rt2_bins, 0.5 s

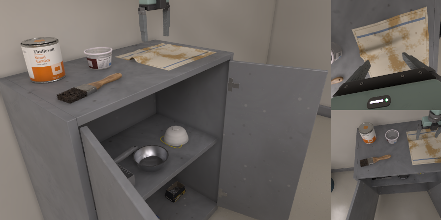R 765 191 501, 0 0 -100, 0 -100 0, 110. Base. Camera 48 927 695, 60 -66 -45, -74 -67 -3

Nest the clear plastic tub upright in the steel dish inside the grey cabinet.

0 128 128 128 128 128 128 0 87 184 128
